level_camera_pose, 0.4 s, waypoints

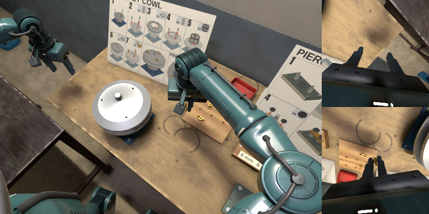R 50 571 318, 0 100 0, -99 0 11, 13. L -405 571 495, 0 100 -1, -97 0 22, 68. Base. Camera 690, -5 87 49, 100 5 0
R513643329500600500401500511013 L399643374500600499403500522068 B500500500

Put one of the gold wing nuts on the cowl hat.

R490630338500600500406500465009
